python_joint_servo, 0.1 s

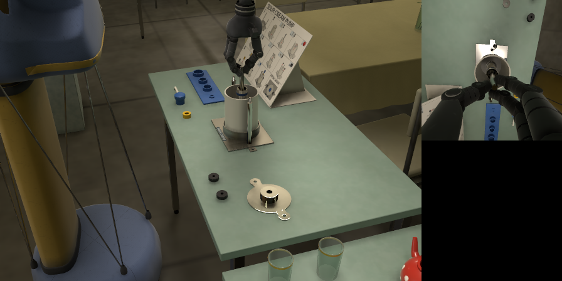R joints 110 36 -118 124 -69 6 -13, 610 -158 238, -4 -1 -100, -99 -14 4, 0, tips 0 -11 176, 15 14 179, -15 4 175. Torso joints 784. Base. Camera 336 -1520 876, 10 83 -55, 99 -14 -3
arm.servo_j([1.921, 0.628, -2.062, 2.165, -1.200, 0.113, -0.225])
arm.gripper.move(0.000)
arm.move_thumb(0.000, -0.011, 0.176)
arm.move_index(0.015, 0.014, 0.179)
arm.move_middle(-0.015, 0.004, 0.175)
torso.move(0.784)
base.move(0.000, 0.000, 0.000)

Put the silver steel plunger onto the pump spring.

arm.servo_j([1.911, 0.627, -2.064, 2.162, -1.196, 0.103, -0.226])
arm.move_thumb(0.000, -0.005, 0.174)
arm.move_index(0.015, 0.002, 0.174)
arm.move_middle(-0.015, 0.004, 0.176)
